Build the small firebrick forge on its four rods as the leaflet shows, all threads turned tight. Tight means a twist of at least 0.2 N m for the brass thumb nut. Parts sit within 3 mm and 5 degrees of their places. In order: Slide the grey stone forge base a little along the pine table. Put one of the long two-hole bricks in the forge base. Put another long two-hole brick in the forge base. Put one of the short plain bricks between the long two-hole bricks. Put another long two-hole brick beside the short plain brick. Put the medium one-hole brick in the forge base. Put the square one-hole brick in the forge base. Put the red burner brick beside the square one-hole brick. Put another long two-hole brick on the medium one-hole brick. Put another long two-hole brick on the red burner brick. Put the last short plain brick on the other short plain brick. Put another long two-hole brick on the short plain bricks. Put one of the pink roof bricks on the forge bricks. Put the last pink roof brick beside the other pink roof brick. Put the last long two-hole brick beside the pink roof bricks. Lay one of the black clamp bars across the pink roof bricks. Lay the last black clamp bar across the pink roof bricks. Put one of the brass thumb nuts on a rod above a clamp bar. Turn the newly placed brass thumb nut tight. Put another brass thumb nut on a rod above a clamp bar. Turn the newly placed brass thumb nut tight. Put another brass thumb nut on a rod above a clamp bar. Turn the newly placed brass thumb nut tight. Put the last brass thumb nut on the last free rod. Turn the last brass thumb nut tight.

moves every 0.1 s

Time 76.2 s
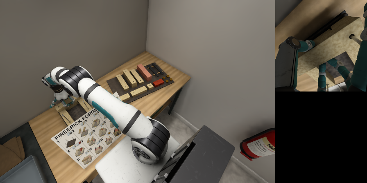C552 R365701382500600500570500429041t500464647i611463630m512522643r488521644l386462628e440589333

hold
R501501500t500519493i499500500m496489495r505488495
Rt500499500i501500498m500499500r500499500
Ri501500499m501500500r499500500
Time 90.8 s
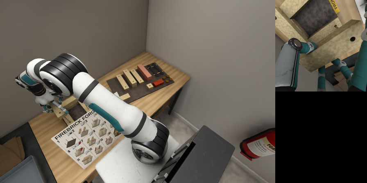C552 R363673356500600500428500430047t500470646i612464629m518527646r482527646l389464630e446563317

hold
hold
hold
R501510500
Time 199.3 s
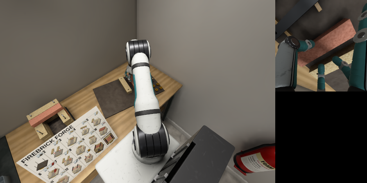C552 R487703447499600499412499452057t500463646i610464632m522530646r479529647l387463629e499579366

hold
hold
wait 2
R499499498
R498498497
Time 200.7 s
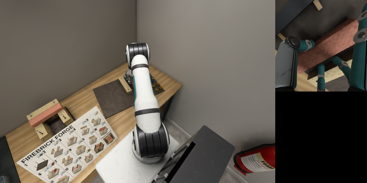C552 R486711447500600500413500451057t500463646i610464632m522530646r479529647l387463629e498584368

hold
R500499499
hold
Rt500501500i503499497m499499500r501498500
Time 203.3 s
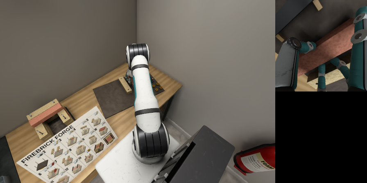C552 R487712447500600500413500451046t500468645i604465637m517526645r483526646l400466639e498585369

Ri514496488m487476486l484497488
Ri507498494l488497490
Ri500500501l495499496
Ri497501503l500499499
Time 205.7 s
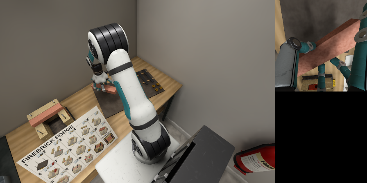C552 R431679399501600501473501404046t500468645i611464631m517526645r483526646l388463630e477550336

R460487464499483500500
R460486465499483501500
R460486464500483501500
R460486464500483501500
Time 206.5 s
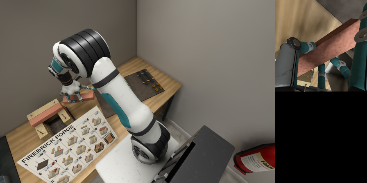C552 R396668369501600500523500403046t500468645i611464631m517526645r483525646l388463630e465548321

R460487464500483501500
R461487464499483500500
R461486464499483500500
R460486465500483501500
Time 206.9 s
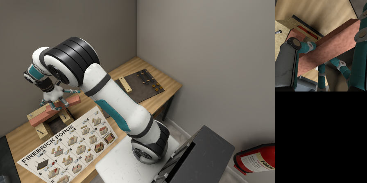C552 R381664355501600500544500410046t500468645i611464631m517526645r483525646l388463630e458549314

R460487464500483501500
R461491465500484501500
R464505468500485500500
R470519472499487500500
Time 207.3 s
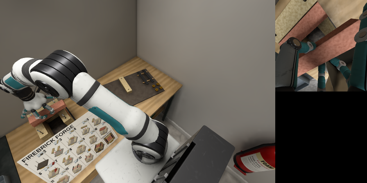C552 R362663339501600501566500425046t500468645i611464631m517526645r483525646l388463630e450555309

R482528482499492501500
R493526493500496501500
R500515499
R502504500
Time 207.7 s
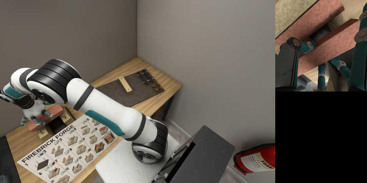C552 R358672336501600500570500429046t500468645i611464631m517526645r483525646l388463630e444561308

hold
hold
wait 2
R502498501
R503499502
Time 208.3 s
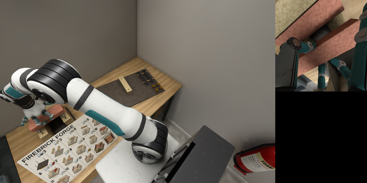C552 R358673336500600500570500429046t500468645i611464631m517526645r483525646l388463630e444561309

hold
hold
hold
R501501499
R501505499
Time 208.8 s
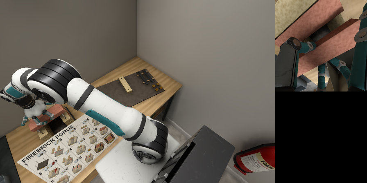C552 R358673336500600500570500429046t500468645i611464631m517526645r483525646l388463630e444562309

R501508499
R501510500
R502512500500499501500
R502513500
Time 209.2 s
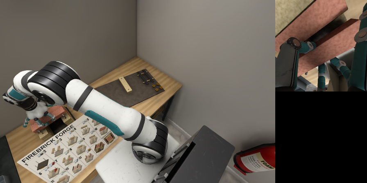C552 R358678336500600500571500429046t500468645i611464631m517526645r483525646l388463630e442564309

R502513500
R501512500
R501507500
hold
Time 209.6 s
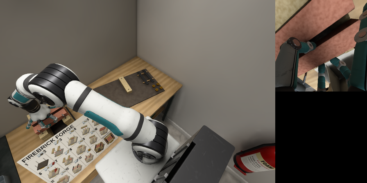C552 R358684336500600500571500429046t500468645i611464631m517526645r483525646l388463630e441566310

hold
Rt500524488m490481491r510481490
Rt500509497m497493498r503493498
Rt500499500m500501500r500500501
Rr500501500
Rt500500499m500501499r500500499
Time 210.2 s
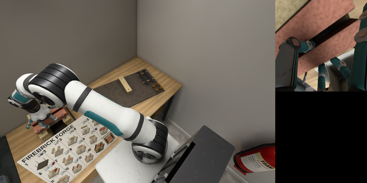C552 R358684336500600500571500429050t500465646i611464631m518527646r483527646l388463630e441566310

R501500500
hold
Rm500499500r500499500
R502498499503500502500t500502500
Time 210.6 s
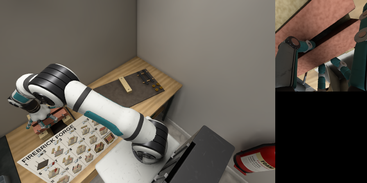C552 R358684336500600500571500429050t500465646i611464631m518528645r483527646l388463630e440566310

R503497499505500505500
R503496498507500507500
R503496498507500508500t500503499
R503496498507500508500
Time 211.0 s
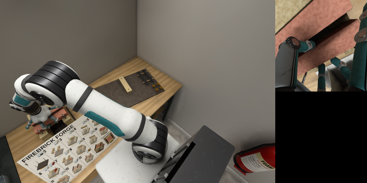C552 R358683336491599509570513430050t500465646i611464631m518527645r482527646l388463630e444561307

R503497499507500507500
R501497501506500506500t500502499
R499498502504500504500
R497498504502500503500
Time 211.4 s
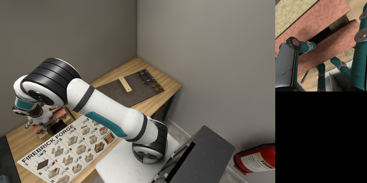C552 R358682336483597517569524432048t500468645i611464631m518527645r482527646l388463630e446558305

R495498506501500501500t500499501
R495498507
R495499506
R498499504r500499499
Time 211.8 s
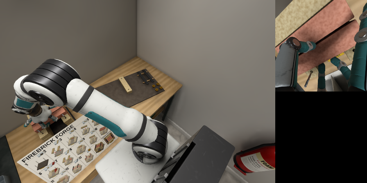C552 R356682338482597518569526432049t500467646i611464631m518527645r482527646l388463630e445559306

hold
hold
Rm500499500
R502497500t500499500m501500500r499500500
R503486499
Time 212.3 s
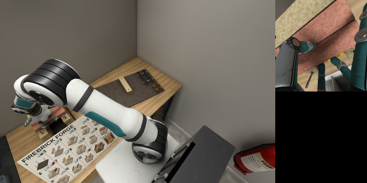C552 R355682339482597518569526432049t500467646i611464631m518527646r482527645l388463630e445559306

R504472498r499501500
R505457499500501500500t500498500i501500499m502502500r498502500
R509453504500503500500m502502501r498503501l499500499
R520466517499509500500t500498501i502500498m503502501r498502501
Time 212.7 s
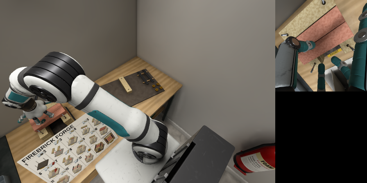C552 R356669339482597518568526431052t500465646i610464631m519528646r481528645l388463630e452552304

R532485528499515499500t500498501r498502501l499501499
R538500534499518499500i504499497
R540509534499518499500
R541513534499518499500i503499497
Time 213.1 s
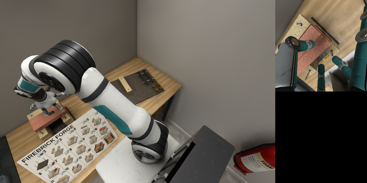C552 R369664351487597520551524418057t500463647i611464631m521529646r479530646l388464629e458547308

R540514534499519499500
R540514535499519499500
R540514535499518499500
R540513535499518499500
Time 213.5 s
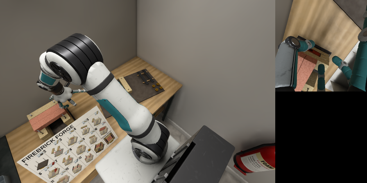C552 R388672367494598521524522405057t500463647i613463629m521529646r479530646l388464629e462547315

R540513534499518500500
R540513534499518500500
R540514534499519500500
R540514535499519500500
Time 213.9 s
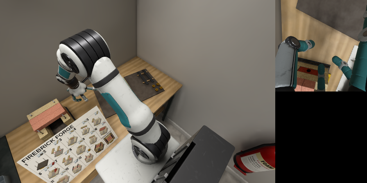C552 R405678382500598520497520402057t500463647i613463629m521529646r479530646l388464629e465548323

R540513535499518500500
R540513535499518500500
R540513534499518500500
R540513534499518500500
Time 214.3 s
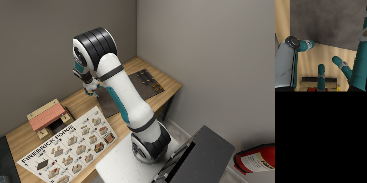C552 R422684397505598517471517406057t500463647i613463629m521529646r479530646l388464629e469552332

R540514535499518500500
R540514535499519500500
R540513534499519500500
R540513534499518501500
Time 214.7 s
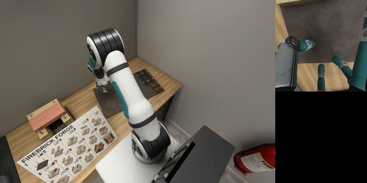C552 R437689410508599513449515415057t500463647i613463629m521529646r479530646l387464629e474557342

R540513535500518501500
R539514535500518501500
R539514534500518501500
R540513534499518501500
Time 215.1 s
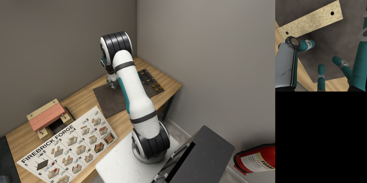C552 R453696424509599509428513432057t500463647i613463629m521529646r479530646l387464629e480565353

R538513532499518500500
R529515525500514500500
R519515515501508500500
R509508506501504500500
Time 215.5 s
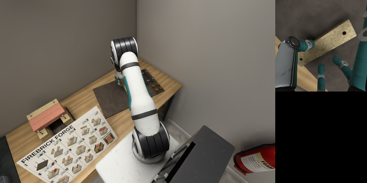C552 R468703437510599506414512451057t500463647i613463629m521529646r479530646l387464629e485573360

hold
R500499499
R500499499
hold
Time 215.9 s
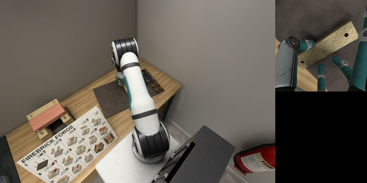C552 R469704438511599506413512452057t500463647i613463629m521529646r479530646l387464629e486574361

hold
hold
R499499498
hold
hold
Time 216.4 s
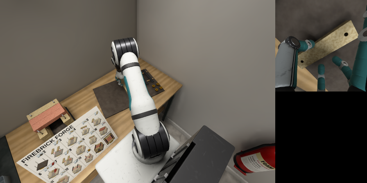C552 R468704437511599506413512452057t500463647i613463629m521529646r479530646l387464629e486574361

hold
R500508499
R500517499
R501521499
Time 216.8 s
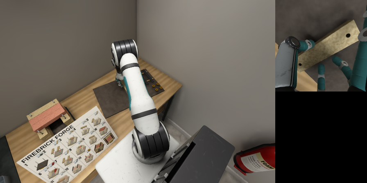C552 R468709437511599506413512452057t500463647i613463629m521529646r479530646l387464629e485576362

R501517499
R501509499
hold
hold
R500499499t500502500m499499500r500499500
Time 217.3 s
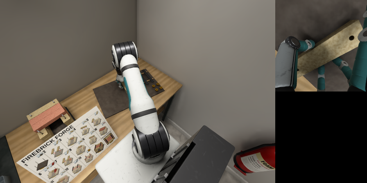C552 R468712437511599506413512452057t500463647i613463629m521529646r479530646l387464629e485580363

Rt500505500m497496500r502496500
Rt500505500
Rt500505500m497496500r503496500
Rt500507497i499500501m497496498r503496498
Rt500520491i495501504m490486493r509487494l503501503
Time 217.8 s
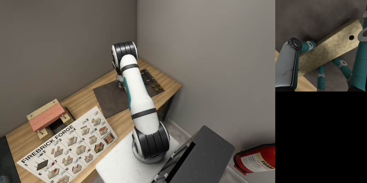C552 R468712437511599506413512452051t500467647i613463629m520527647r480527646l388464629e485580363

Rt500530482i494502505m484478486r515479487l505502505
Rt500532481i494502505m483475485r517476486l506502505
Rt500532481i494502505r516476485l506502505
Ri494502505m485474485l506502505
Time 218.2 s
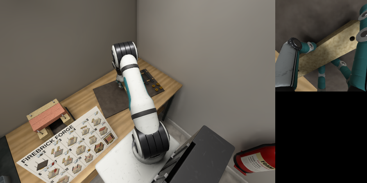C552 R468713437511599506413512452048t500469645i606465634m518527646r482527646l393466634e485580363

Ri494502505r515475486l506502505
Ri494502504l506502504
Rt500531482i494502504l506502504
Ri506498494l494498494
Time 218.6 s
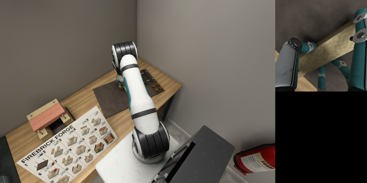C552 R468713437511599506413512452048t500469645i600467639m518527646r482527646l399467639e485580363

Rl492497493
Ri507499494l494498494
Ri507498494l494498495
Rl496499496
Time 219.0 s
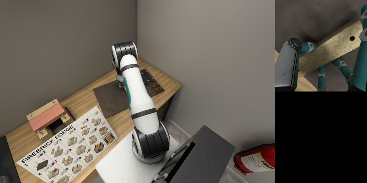C552 R468713437511599506413512452048t500469646i608465632m518527646r482527646l391465632e485580363

Ri504498496l496499497
hold
hold
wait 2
R495487493500497500500
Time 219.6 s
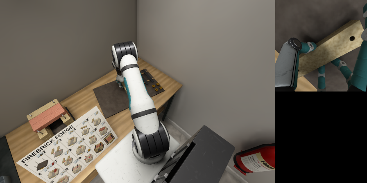C552 R468712437511599506413512452048t500469646i610464631m518527646r482527646l388464629e485580363

R487477485500493500500
R476473475500488500500
R468477465500484500500
R464478461500482500500
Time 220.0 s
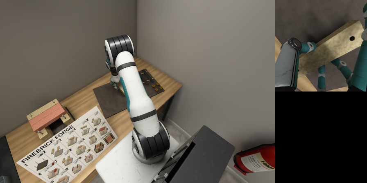C552 R459703428510599508422512439048t500469646i610464631m518527646r482527646l388464629e481569356

R463479461500481500500
R464479462499481500500
R464479462499481500500
R465479462500482500500
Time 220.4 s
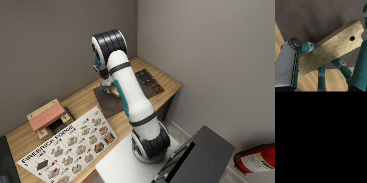C552 R441694410507599510445513417048t500469646i610464631m518527646r482527646l388464629e475559345

R465479461500482501500
R465479462499482501500
R464479462499481500500
R464480462499481500500
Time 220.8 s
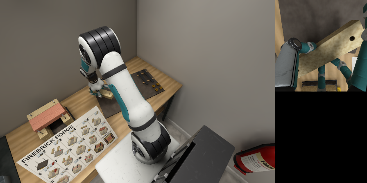C552 R427687396504599512466512407048t500469646i610464631m518527646r482527646l388464629e471552334

R465479462500482500500
R465479462500482500500
R465479462499482501500
R465479463499482501500
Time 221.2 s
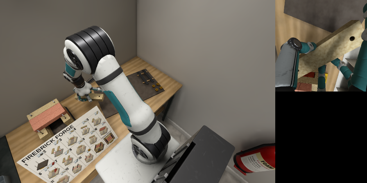C552 R410677377501599512496512401048t500469646i610464631m518527646r482527646l388464629e468547323

R465479463500481500500
R465479463500481500500
R465479463499482500500
R465479463499482501500
